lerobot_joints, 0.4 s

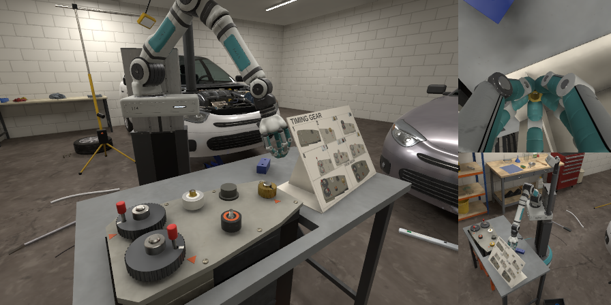R joints -57 41 104 1 15 8, 394 509 106, 18 28 -94, 64 69 32, 13, tips 0 -12 146, 12 -4 146, 9 12 146, -10 14 146, -14 -4 146. Torso joints 745. Base. Camera 1139 197 385, -93 14 -33, 16 99 -2
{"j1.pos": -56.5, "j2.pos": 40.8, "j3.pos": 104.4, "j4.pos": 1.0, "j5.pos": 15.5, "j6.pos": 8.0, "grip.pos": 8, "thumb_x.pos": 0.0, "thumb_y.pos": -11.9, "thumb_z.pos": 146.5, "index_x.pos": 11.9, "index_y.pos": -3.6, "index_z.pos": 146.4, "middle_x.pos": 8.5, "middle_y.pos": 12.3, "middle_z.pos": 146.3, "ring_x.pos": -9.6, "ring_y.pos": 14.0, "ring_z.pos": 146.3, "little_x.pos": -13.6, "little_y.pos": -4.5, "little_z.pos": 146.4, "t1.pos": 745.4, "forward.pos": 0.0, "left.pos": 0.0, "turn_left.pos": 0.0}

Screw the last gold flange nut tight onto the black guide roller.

{"j1.pos": -46.4, "j2.pos": 39.0, "j3.pos": 103.9, "j4.pos": -0.3, "j5.pos": 17.9, "j6.pos": -38.9, "grip.pos": 0, "thumb_x.pos": 0.0, "thumb_y.pos": -5.9, "thumb_z.pos": 143.4, "index_x.pos": 3.9, "index_y.pos": -0.7, "index_z.pos": 141.6, "middle_x.pos": 1.9, "middle_y.pos": 5.0, "middle_z.pos": 141.3, "ring_x.pos": -5.1, "ring_y.pos": 5.8, "ring_z.pos": 142.0, "little_x.pos": -4.5, "little_y.pos": 0.5, "little_z.pos": 140.8, "t1.pos": 745.4, "forward.pos": 0.0, "left.pos": 0.1, "turn_left.pos": 0.0}
